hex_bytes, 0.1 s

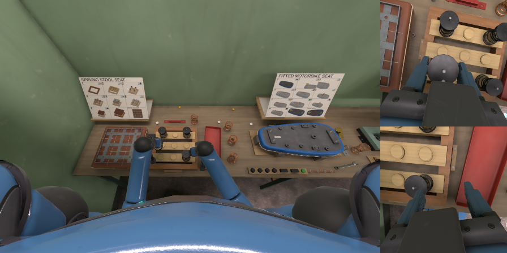R 43 788 318, -10 94 33, 97 1 25, 76. L -197 740 360, 0 87 50, 100 0 -1, 55. Base. Head 0 58. Camera 947, 0 85 53, 100 0 0

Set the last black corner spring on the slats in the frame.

7AA91080A7FE78080C2D371B80987D800800800839800800800800800
